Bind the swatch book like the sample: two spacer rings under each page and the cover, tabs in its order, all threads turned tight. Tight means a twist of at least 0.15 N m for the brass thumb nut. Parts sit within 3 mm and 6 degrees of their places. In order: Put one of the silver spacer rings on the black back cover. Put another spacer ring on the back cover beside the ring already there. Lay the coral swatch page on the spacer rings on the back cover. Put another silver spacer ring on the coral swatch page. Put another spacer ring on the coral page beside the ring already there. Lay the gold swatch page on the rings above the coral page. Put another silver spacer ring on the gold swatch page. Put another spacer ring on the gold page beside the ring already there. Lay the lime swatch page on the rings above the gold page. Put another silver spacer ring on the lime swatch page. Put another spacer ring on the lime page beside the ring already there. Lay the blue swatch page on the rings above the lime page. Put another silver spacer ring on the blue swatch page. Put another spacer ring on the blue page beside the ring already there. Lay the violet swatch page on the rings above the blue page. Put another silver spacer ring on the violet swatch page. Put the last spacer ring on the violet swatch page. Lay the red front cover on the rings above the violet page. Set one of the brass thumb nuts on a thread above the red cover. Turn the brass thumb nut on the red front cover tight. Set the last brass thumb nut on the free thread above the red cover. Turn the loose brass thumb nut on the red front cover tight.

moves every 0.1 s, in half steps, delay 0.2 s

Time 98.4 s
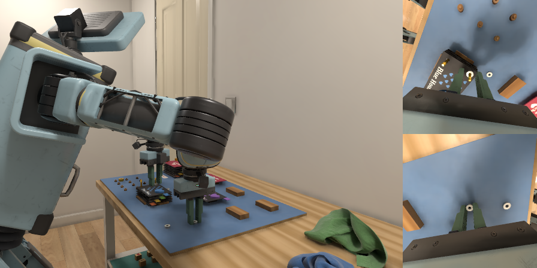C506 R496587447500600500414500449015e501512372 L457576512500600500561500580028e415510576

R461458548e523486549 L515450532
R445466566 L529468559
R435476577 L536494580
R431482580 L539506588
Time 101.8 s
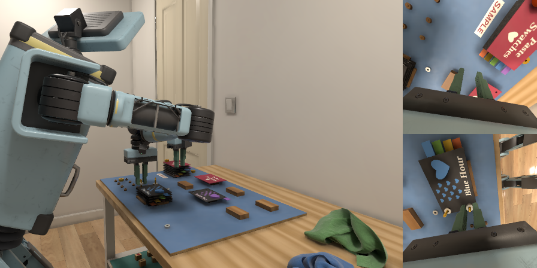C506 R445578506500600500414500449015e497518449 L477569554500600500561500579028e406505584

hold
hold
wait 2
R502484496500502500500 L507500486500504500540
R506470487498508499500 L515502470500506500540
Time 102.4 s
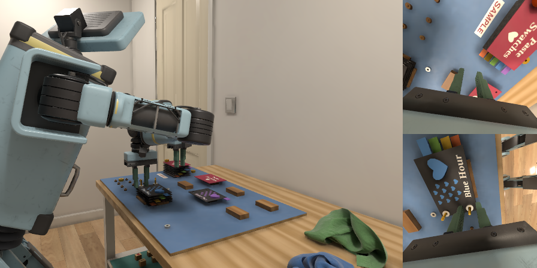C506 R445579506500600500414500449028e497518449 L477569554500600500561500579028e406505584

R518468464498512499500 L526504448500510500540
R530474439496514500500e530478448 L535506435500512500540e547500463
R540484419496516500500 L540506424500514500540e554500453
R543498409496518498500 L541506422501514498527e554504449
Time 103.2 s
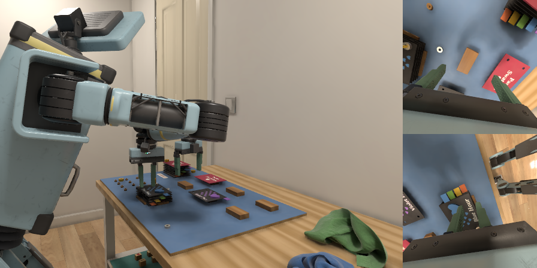C506 R457573481501600496406500466028e508513422 L490571529500600500573500568107e425506566

R545504409496518498500 L542504420500514500500
R543506409496518500500 L539510421501514498500
R543508408494516499500e487482386 L535516428501514498500
R543512409495516497500 L531522437500512500500
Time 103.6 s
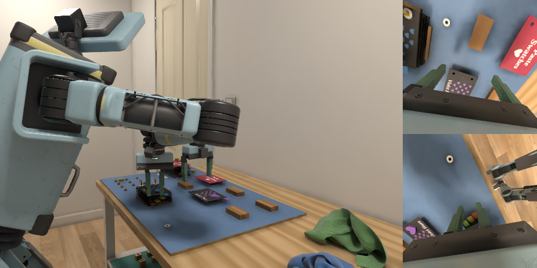C506 R467574461501600493402500479028e509512397 L499573511499600500580501560107e435509550

R537526425496516498500 L520528459500510500500
R527538440496516500500 L510528480501508498500
R518538464496514500500 L504520496
R510534485496510498500 L502512501498502499500
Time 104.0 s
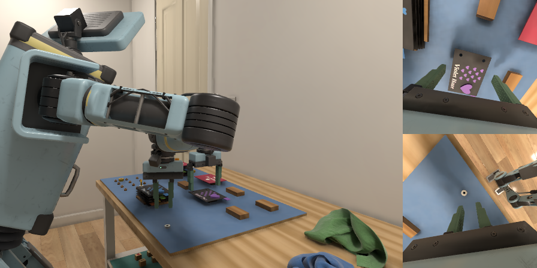C506 R476578443500599490400500491028e503511376 L504578499499600500585500553107e439512539

R503524495
R500512500500502500500 L500500500500500500500
hold
hold
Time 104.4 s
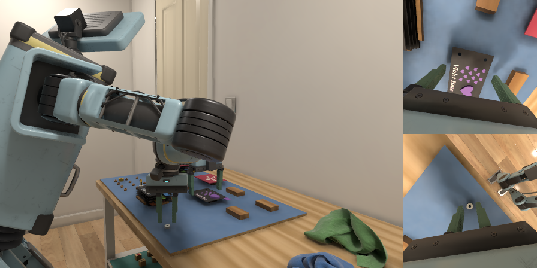C506 R477585439500599488400500497028e502513374 L505580499500600500586500552107e439513538

hold
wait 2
R501510498 L498510499
R503518499500500500493 L497520496500500500489
R500514500 L499518497e500502496
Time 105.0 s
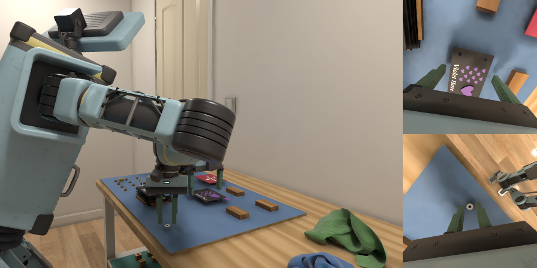C506 R477585439500599488400500498028e502514374 L505580499500600500585500552107e439514538

R500506500
R500502500 L500500500
hold
R500500500500500500479 L500500500500500500483
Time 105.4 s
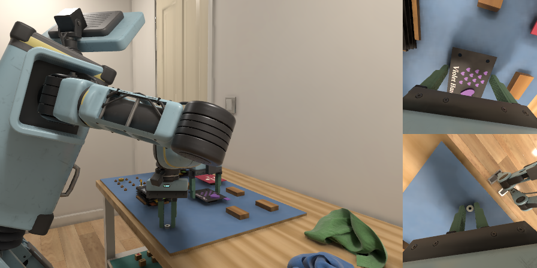C506 R478588439500599488400500498021e502514374 L505583499500600500585500552096e439514538

L500500500
hold
hold
hold
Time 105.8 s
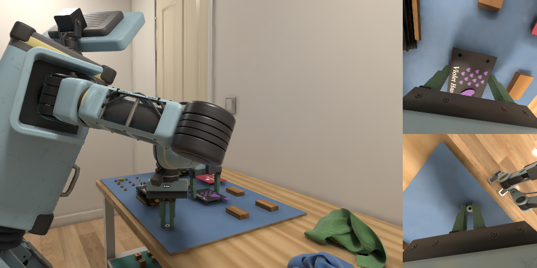C506 R478588439500599488400500498013e502514374 L504583499500600500585500552087e439514538

hold
L497486501
L493470501
L477456497
L457452497
L437460496
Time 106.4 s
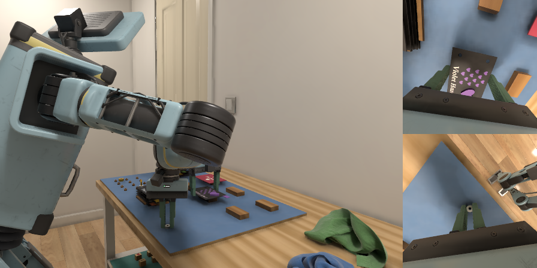C506 R478588439500599488400500498013e502514374 L503579499500600500585500552087e438511541

L425472494
L419484493499500502500e475484555
L416492494e476486548
L414496493e474492543
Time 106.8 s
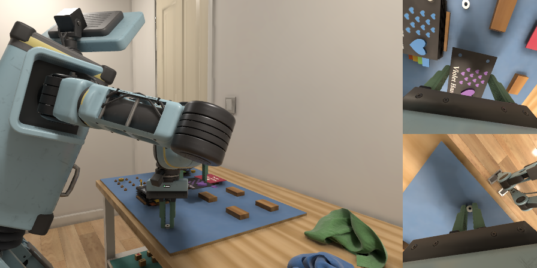C506 R478588439500599488400500498013e502515374 L489571498501600501586499552087e434507554

L416494494499500502500e477496538
L420494494e479496534
L427496495e482498527
L445496495499500502500e486498520
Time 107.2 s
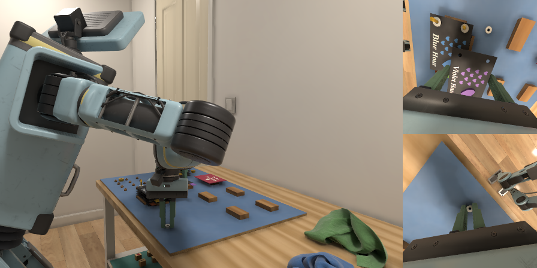C506 R478588439500599488400500498013e502515374 L470570497501600501586499552087e428505563

L462498497e489500513
L479500498e495500506
L490500497
hold
